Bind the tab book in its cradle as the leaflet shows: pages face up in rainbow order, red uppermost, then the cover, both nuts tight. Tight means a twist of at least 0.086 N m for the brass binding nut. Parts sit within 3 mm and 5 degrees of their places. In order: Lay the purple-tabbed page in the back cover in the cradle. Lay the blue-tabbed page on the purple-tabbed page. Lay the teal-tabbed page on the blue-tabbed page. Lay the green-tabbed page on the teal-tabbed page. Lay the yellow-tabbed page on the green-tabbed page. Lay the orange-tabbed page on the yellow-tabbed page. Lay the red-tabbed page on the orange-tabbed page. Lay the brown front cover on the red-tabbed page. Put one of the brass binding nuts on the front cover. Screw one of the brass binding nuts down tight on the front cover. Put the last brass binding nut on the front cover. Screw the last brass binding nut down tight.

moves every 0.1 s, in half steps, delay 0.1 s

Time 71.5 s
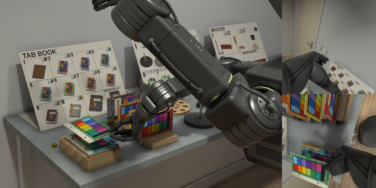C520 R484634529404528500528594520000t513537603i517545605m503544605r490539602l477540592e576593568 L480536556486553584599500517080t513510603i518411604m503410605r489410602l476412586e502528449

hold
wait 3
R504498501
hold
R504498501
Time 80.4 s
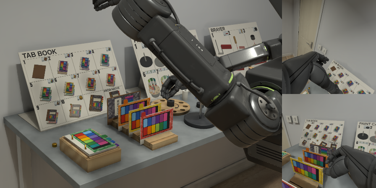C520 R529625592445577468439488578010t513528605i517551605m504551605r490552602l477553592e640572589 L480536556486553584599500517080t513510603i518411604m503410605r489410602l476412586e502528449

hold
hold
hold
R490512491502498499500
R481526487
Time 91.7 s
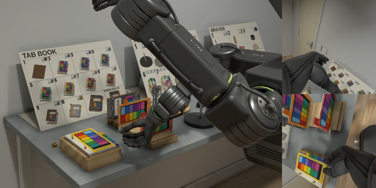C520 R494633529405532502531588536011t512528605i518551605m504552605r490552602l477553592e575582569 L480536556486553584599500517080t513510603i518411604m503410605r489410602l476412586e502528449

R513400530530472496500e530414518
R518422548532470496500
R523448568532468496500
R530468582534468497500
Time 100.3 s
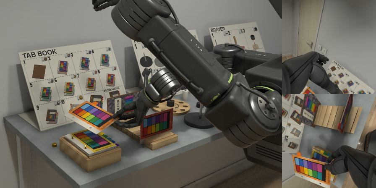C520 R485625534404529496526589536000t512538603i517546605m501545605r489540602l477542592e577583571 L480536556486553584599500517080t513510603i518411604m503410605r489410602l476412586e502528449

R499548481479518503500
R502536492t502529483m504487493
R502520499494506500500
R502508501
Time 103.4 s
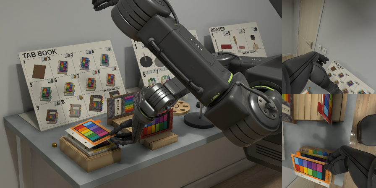C520 R484636529405531506532593518000t512537604i518545605m505545605r489540602l477542592e573588566 L480536556486553584599500517080t513510603i518411604m503410605r489410602l476412586e502527449

R502508499
R502508499501500498500
R501506498503500497500
R501504498503500495500
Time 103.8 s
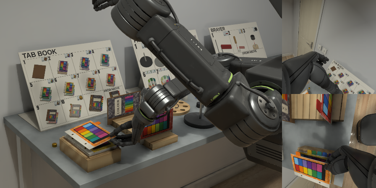C520 R484637529405531506532593517000t512537604i518545605m505545605r489540602l477542592e573589566 L480536556486553584599500517080t513510603i518411604m503410605r489410602l476412586e502527449

R501502498503500495500
hold
R502500499502500499500
R502498501
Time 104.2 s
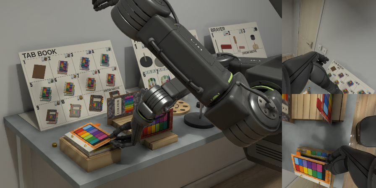C520 R484638529406534506535592519000t512537604i518545605m505545605r489540602l477542592e572589565 L480536556486553584599500517080t513510603i518411604m503410605r489410602l476412586e502527449

Rt502528484r501495497
hold
hold
Rt500515493i499489495m499495498r501498499
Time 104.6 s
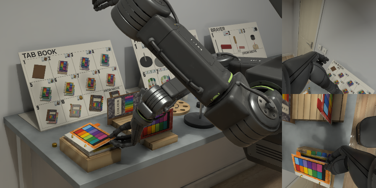C520 R484638529406534507535592520000t513537604i518545605m505545605r489539601l477542592e572589565 L480536556486553584599500517080t513510603i518411604m503410605r489410602l476412586e502527449

Rt499500500i500499500m500501500r500501500
Rt500499500i500501500l500501500
Rt500499500i500502500m501502500r500502500l500502500
Rt500499500i500502500m501502500r500503500l500503500
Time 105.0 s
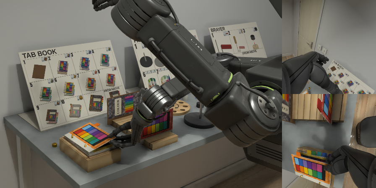C520 R484638529406534507535592520000t513535604i518547606m504546606r489540602l477542592e572589565 L480536556486553584599500517080t513510603i518411604m503410605r489410602l476412586e502527449

Rt500498500i500502500m500503500r500504500l500504500
Rt500497500i500502500
hold
Rt500499500i500500499m500501500
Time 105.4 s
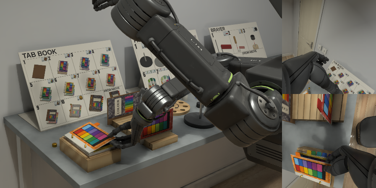C520 R484638529406534507535592520003t513533604i518549606m505548605r489544601l477546592e572589565 L480536556486553584599500517080t513510603i518411604m503410605r489410602l476412586e502527449

Ri500499500
R509500498
R519502497m501502500
R528506497
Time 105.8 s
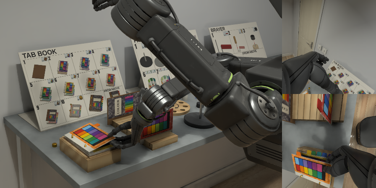C520 R484638529406534507535592520004t513532604i518549605m505548605r489544601l477547592e572589565 L480536556486553584599500517080t513510603i518411604m503410605r489410602l476412586e502527449

R533510499
R540504498500498500500t500497500i500501500m499502501r500505500l500505500
R546492498504494499500t500496500i500502500m498501500r500507501l500507500
R542476499513488497500l500505500e513462520
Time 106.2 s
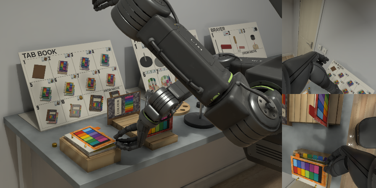C520 R489639529406534506535592520005t513532604i518549606m506550605r489545601l477547592e575590567 L480536556486553584599500517080t513510603i518411604m503410605r489410602l476412586e502527449

R527462501521478497500l500503500e501436511
R518456509528472497500t500499500e503426511
R520456520532468496500
R531460533532468496500
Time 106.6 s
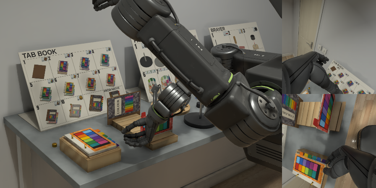C520 R495634529406535499533588534010t513528604i518551606m504551605r489551602l477553592e577581571 L480536556486553584599500517080t513510603i518411604m503410605r489410602l476412586e502527449

R540464546532468496500
R548468552532468496500
R552470555534468497500
R552470555534468497500
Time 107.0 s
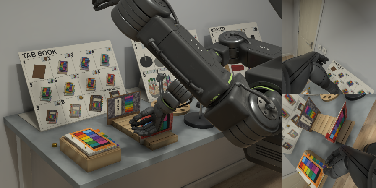C520 R501628536408538488526578557010t513528604i518551606m504551605r489551602l477553592e584572576 L480536556486553584599500517080t513510603i518411604m503410605r489410602l476412586e502528449

R550470555534468497500e567458530
R550472555532468496500e573468530
R548476554532468496500e577474529
R546478552532468496500e576482524
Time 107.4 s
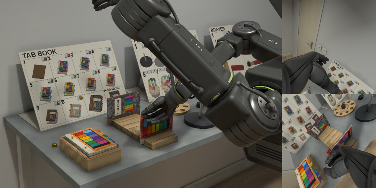C520 R510623546413544479514564576010t513528604i518551606m504551605r489551602l477553592e597565582 L480536556486553584599500517080t513510603i518411604m503410605r489410602l476412586e502527449

R547482550534468497500e575480520
R545484547534468497500
R543486547532468496500
R542490546532468496500
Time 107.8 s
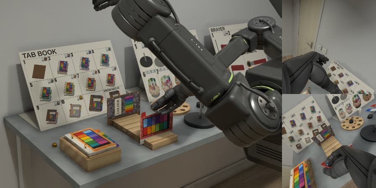C520 R519620555419551471498547588010t513528604i518551606m504551605r489551602l477553592e611561586 L480536556486553584599500517080t513510603i518411604m503410605r489410602l476412586e502527449

R540494544532468496500e574506509
R541496542534468497500e578524510
R539498541534468497500e577528508
R539500541532468496500e576532504
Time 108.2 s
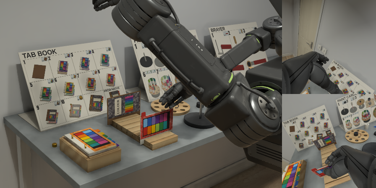C520 R526619563427559467481529594010t513528604i518551606m504551605r489551602l477553592e625562588 L480536556486553584599500517080t513510603i518411604m503410605r489410602l476412586e502528449

R537500541532468496500e574536501
R539500541532468496500e573530497
R539500541534468497500e570528492
R539502539534468497500e567524489
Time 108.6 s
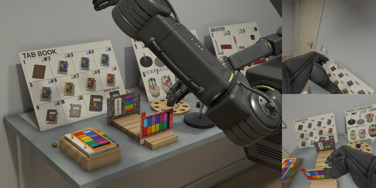C520 R533619571435568465462511592010t513528604i518551606m504551605r489551602l477553592e638567589 L480536556486553584599500517080t513510603i518411604m503410605r489410602l476412586e502527449

R537500539534468497500e561524487
R531504533530470498500e546516490
R521514524525474498500e529512493
R507522512519482499500e502510499
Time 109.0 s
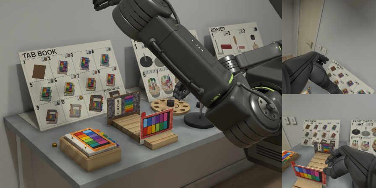C520 R539620577442575468447495585010t513528604i518551606m504551605r489551602l477553592e650571587 L480536556486553584599500517080t513510603i518411604m503410605r489410602l476412586e502528449

R494524500e491512504
R487518493e484510506
R490512491e482504506
R495504495e491498504
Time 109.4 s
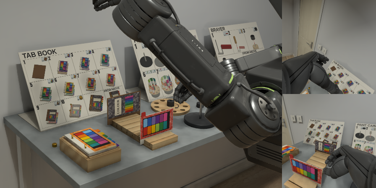C520 R540624580446579470438488578010t513528604i518551606m504551605r489551602l477553592e650573587 L480536556486553584599500517080t513510603i518411604m503410605r489410602l476412586e502528449

Re491496502
hold
hold
hold
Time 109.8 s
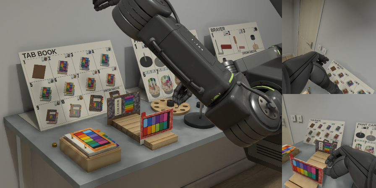C520 R539625579446579470438487578010t513528604i518551606m504551605r489551602l477553592e649573587 L480536556486553584599500517080t513510603i518411604m503410605r489410602l476412586e502528449

hold
hold
R499498496
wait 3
R490514491
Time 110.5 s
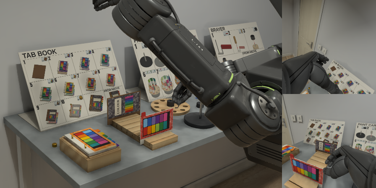C520 R539625579446579470438487578010t513528604i518551606m504551605r489551602l477553592e648573587 L480536556486553584599500517080t513510603i518411604m503410605r489410602l476412586e502528449

R481528485
R477534484
R479530484t500502500i500496500m500498500r500496500l500497500
R483524487t500504500i500494500m500495500r500494500l500494500
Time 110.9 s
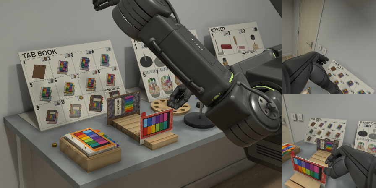C520 R536630577446579470438488578010t513528604i518551606m504551605r489551602l477553592e645575588 L480536556486553584599500517080t513510603i518411604m503410605r489410602l476412586e502528449

R488520491
R494512492t500504500i500493499m500495500r501494500l500494500
R497504495t500504500m500495500l500495500
Rt500502500i500497500
